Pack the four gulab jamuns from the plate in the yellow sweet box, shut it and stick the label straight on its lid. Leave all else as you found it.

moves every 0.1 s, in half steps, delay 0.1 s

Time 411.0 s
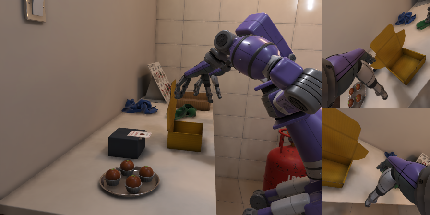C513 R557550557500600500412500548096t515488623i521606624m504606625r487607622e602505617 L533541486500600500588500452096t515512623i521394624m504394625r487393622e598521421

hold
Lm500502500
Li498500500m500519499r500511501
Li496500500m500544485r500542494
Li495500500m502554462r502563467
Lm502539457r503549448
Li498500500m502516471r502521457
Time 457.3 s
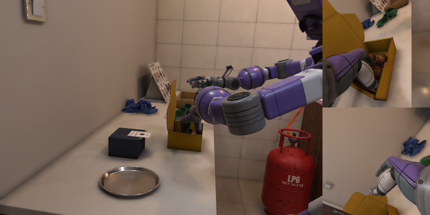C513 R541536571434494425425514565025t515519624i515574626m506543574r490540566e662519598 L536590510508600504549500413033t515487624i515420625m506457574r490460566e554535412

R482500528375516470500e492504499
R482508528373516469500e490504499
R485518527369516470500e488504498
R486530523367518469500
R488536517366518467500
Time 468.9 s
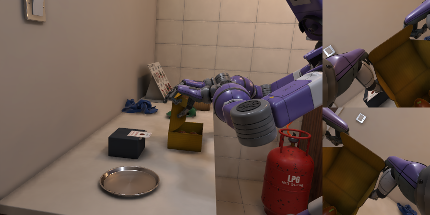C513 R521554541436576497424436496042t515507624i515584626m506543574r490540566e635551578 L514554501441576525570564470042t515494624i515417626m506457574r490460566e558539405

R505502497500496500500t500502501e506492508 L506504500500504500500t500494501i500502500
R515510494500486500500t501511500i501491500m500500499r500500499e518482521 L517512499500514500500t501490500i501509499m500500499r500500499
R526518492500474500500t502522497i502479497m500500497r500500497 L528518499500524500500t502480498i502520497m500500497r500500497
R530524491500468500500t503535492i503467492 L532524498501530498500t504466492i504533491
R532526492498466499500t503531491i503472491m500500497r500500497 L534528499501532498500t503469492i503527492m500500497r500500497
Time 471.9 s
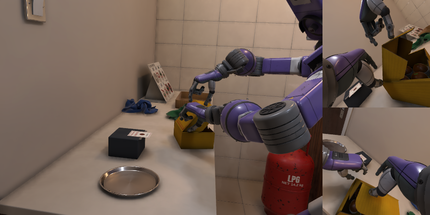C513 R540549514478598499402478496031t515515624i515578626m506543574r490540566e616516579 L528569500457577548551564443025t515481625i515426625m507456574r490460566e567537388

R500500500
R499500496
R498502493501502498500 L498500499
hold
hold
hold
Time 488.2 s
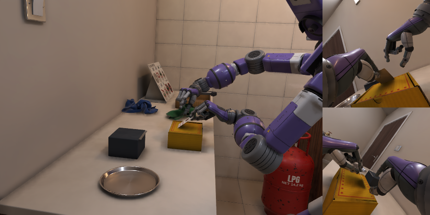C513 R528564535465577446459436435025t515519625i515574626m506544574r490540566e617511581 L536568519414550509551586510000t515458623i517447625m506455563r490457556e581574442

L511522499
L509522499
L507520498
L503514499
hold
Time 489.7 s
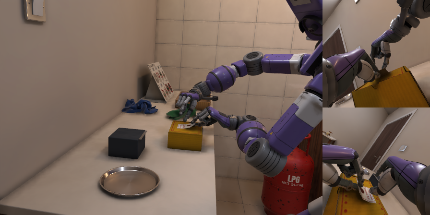C513 R527567519466577446459436435025t515519625i515574626m506544574r490540566e614513578 L539574518414551509551585510000t515458623i517447625m506455563r490457556e584576441

R499526489 Lt502495499i500505498
R501528498 Lt501498500i500502500
R500524500 Lt500501500i500499500
L498496499i500499500
R501512498t501494501 L496494499t500502500i500498500
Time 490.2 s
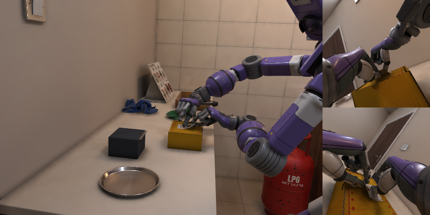C513 R526573517465577446459436435018t514526623i515574626m506544574r490540566e613517576 L539574518414551509551585510000t515460624i517447625m507455563r490457556e584576441

Rt502491501 L494492500t500503500i500497500
Rt502490501 L496494501t500507500i499493500m500500502r500501502
Rt502488502 L496496499t500509500i499493500m500499504r500501505
Rt502487502 L500498500t501508500i499495500m500501505r500503506
Rt502486502 L504500499t500506500m500502507r500502506
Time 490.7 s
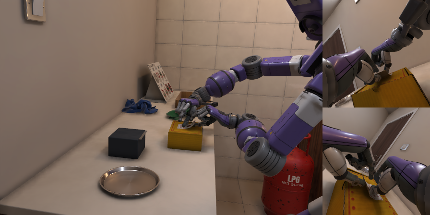C513 R526573517465577446459436435018t514525623i515574626m506544574r490540566e612517576 L538572518414551509551585510006t515468624i516439625m507454566r490458559e584576441

Rt503485502 L511500499t500504500r500501505
Rt503484502 L518498497t501502500m500501504e521510499
Rt501483501 L526496498m500500502r500500502e528514499
Rt498483501 L535496497t501499500m500500502
Rt494484501 L539496496t501498500
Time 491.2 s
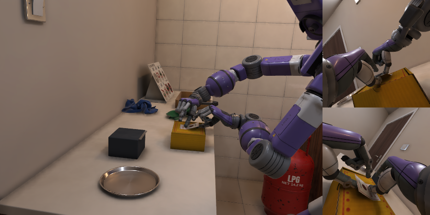C513 R527572516466577446459436435022t522522624i515574626m506544574r490540566e612517576 L541572517414551509551585510011t515474624i516438625m507457573r490460566e587578441

Rt491484501 L530496497t501497500
Rt489483501 Lt500496500
Rt488483500
Rt489482500 Lt500497499
Rt488481500 Lt500497499
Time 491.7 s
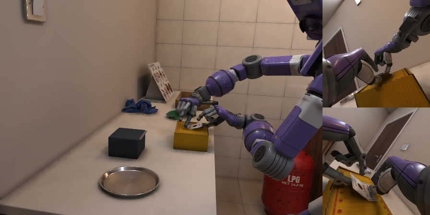C513 R527572516466577445459436435022t520522624i515574626m506544574r490540566e612517576 L546572517414550509551585510008t515470625i516438625m507457574r490460566e589579441

Rt488481500
Rt488481500
Rt488480500 L497502501499500496500t500501500
Rt488480499 L495500503497500484500
R496516505t487479499 L495498503497500472500
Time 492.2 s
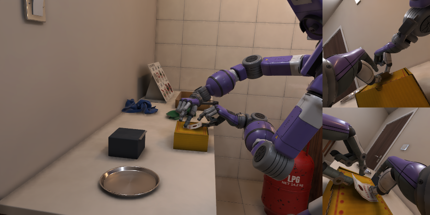C513 R527572516466577445459436436022t517521624i515574626m506544574r490540566e612517576 L546571517415553509553584509006t515468624i516438625m507457574r490460566e590579441

L493498502497500465500
Rt487479499 L491498501494500460500
Rt487479499 L491498501494500460500e498496525
Rt487478499 L493500502495500458500e497494528
Rt487478499 L496502501494500460500
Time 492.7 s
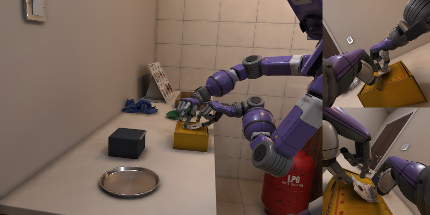C513 R527572516466577445459436436023t516521624i515574626m506544574r490540566e612517576 L546572517437577506578563506007t515469624i516438625m507457574r490460566e591579445

L496502501494500460500
L496504501495498463500
L496504501496498467500
L497502501498500480500
Rt487478499
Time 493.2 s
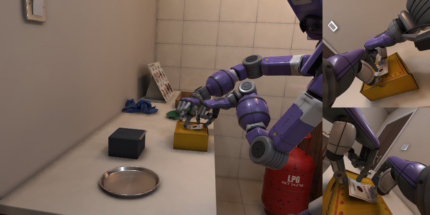C513 R527572516466577445458436436023t512521624i515574626m506544574r490540566e612517576 L547573517465594502594535505007t515469624i516438625m507457574r490460566e591578453

Rt492477499
Rt494477499 L497502501
Rt495477499
Rt496478499 Lt500501500i499498500
Rt497478500 L497492489t500507500i499492500
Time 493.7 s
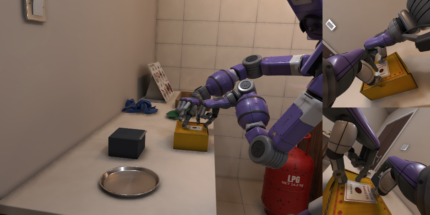C513 R527572516466577446459436435024t510520624i515574626m506544574r490540566e612517576 L547573517466594502594534505007t515469624i516438625m507457574r490460566e591577454

Rt498478500 L497478470500502500500t500511500i500488500e485498482
R499504502500498500500t499479500 L481470450498508499500i500490500e473496460
R501486498500496500500t500479500 L456468435496518501500e464494436
R516480495500496500500t501481500 L441470430496524501500t500502500e465492421
R540486494t502489499 L439472429496526501500e467488414
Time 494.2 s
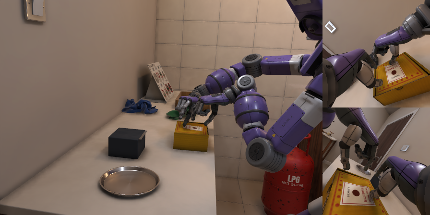C513 R527569516467577445460436435036t511508624i515574626m506544574r490540566e612515576 L541567506466594504594534496024t515480624i515426625m507457574r490460566e586577446

R546498496t503497500 L450476441497524501500
R535506497t503509501 L461482458497518501500
R520520498t502515501 L478492476
R508528501t502515500 L490498491500502500500
R504526501
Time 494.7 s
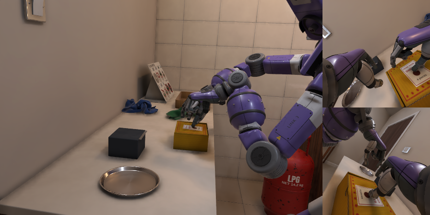C513 R535571515467577445460436434030t514514625i515574626m506544574r490540566e618514581 L531562494467594507592534481024t515480624i515425625m507457574r490460566e580574430

Rt501503500
R501498498
R501480496
R516478497t500497500e510476509
R537486495e525484521
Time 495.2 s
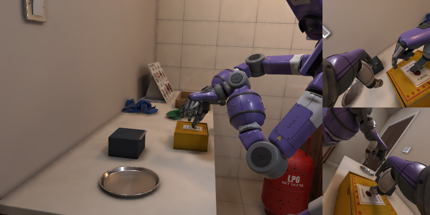C513 R536570514467577445460436434023t515521624i515574626m506544574r490540566e618515581 L530562494467594507592534481024t515480624i515425625m507457574r490460566e581574429

R539508496
R521528499
R504528499
hold
R501508498t499497501
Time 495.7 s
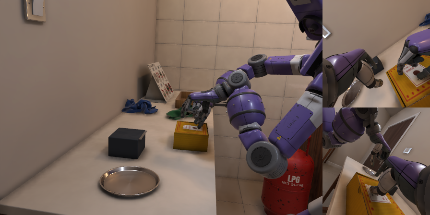C513 R542573514467577445460436435021t516523624i515574626m506544574r490540566e622515584 L531562494466594507592534481024t515480624i515425625m507457574r490460566e580574429

Rt499495501
Rt499494501
Rt500493501
Rt500492502
Rt500491502 L498502499
Rt499490501
Rt499489501
hold
Rt499488501
R498502499 L495498496500502500500
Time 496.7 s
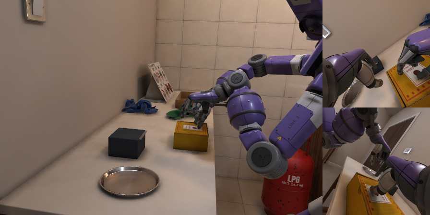C513 R542572514467577445460436434021t515523624i515574626m506544574r490540566e622515584 L530562494466594507592534481024t515480624i515425625m507457574r490460566e581574429

R500486500t500487501 L481490487499506502500
R499470508t500487500 L470484475501510504500
R498462531 L460478468503512505500
R496464558t500504500 L456476462503514505500
R496468583t500508500 L454474462503516505500
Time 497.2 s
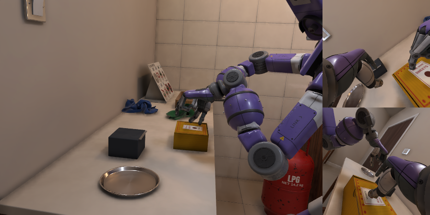C513 R542566518467577445460436434034t515510625i515574626m506544574r490540566e624511586 L524558489465593510589537474024t515480624i515425625m507457574r490460566e579572424

R497470594t500508500 L457476465501514504500
R496468602 L462478469501512504500e490478455
R496470596 L472484476501508504500
R495472591 L485492487501504503500
R497478581 L495498496
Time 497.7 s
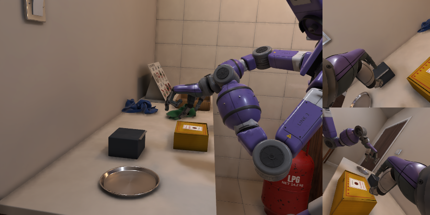C513 R541558542467577445460436435025t515518625i515574626m506544574r490540566e628506588 L514553481462591515585540466024t515480624i515425625m507457574r490460566e576567412

R496482564
R497488541
R498494518
hold
R500500500
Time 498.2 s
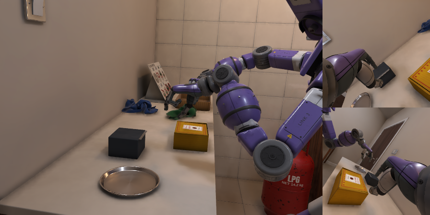C513 R540555554467577445460436434025t515518625i515574626m506544574r490540566e628505589 L514553481462591515585541465024t515480624i515425625m507457574r490460566e576566412

hold
hold
hold
hold
hold
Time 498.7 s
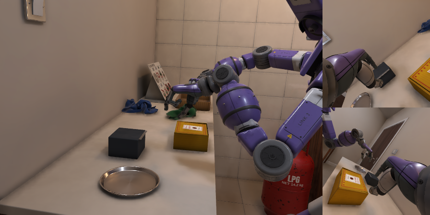C513 R540555554467577445460436434025t515518625i515574626m506544574r490540566e628505589 L514553481462591515585541465024t515480624i515425625m507457574r490460566e576567412

hold
hold
hold
hold
hold
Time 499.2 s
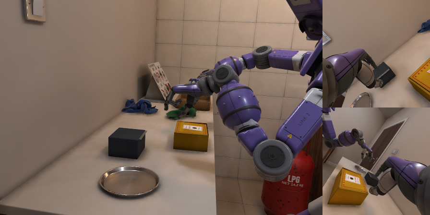C513 R540555554467577445460436434025t515518625i515574626m506544574r490540566e629505589 L514553481462591515585541465024t515480624i515425625m507457574r490460566e576567412

done
